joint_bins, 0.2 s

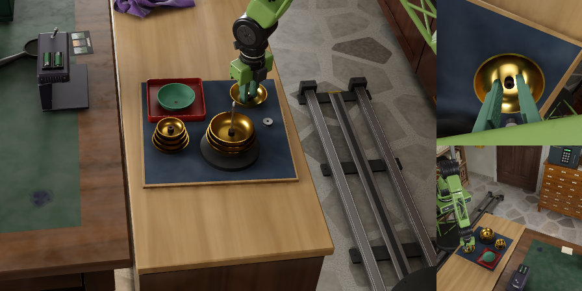R joints 11 42 116 0 22 -160, 755 -139 17, 0 0 -100, -51 -86 0, 24. Torso joints 581. Camera 399 1276 1332, 20 -67 -72, -94 -34 5

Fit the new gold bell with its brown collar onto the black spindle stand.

128 123 127 128 134 128 58 128
